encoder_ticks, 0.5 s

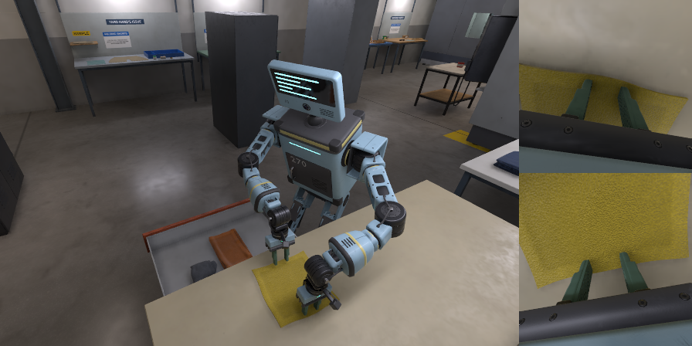R joints 102 -11 -98 60 82 -67 7, 507 161 851, 9 20 -98, 91 -41 0, 41. L joints 104 43 -99 68 89 -74 91, 593 363 836, 0 0 -100, 92 -40 0, 39. Torso joints 440. Base. Camera 1133 576 1756, -63 -55 -54, -67 75 2
3211,1919,933,2728,2982,1281,2127,41,3232,2540,921,2817,3066,1211,3087,39,440,0,0,2048

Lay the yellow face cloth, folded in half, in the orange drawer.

3203,1914,931,2714,2979,1285,2121,41,3228,2538,921,2811,3066,1213,3084,39,440,0,0,2048
